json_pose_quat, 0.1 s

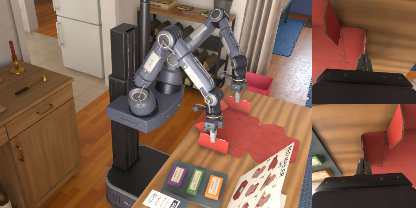R 489 -231 67, 14 0 -99, -1 100 -1, 2. L 484 158 68, 14 1 -99, -1 100 1, 2. Base. Camera 783 -1352 990, -39 74 -55, 87 49 3
{"right": {"position": [0.489, -0.231, 0.067], "rotation": [0.069, -0.006, 0.998, -0.002], "gripper": 0.002}, "left": {"position": [0.484, 0.158, 0.068], "rotation": [0.070, -0.005, 0.998, 0.003], "gripper": 0.002}, "base": [0.000, 0.000, 0.000]}

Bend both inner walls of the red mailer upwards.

{"right": {"position": [0.489, -0.229, 0.070], "rotation": [0.068, -0.007, 0.998, 0.002], "gripper": 0.000}, "left": {"position": [0.484, 0.157, 0.070], "rotation": [0.072, -0.004, 0.997, 0.000], "gripper": 0.000}}
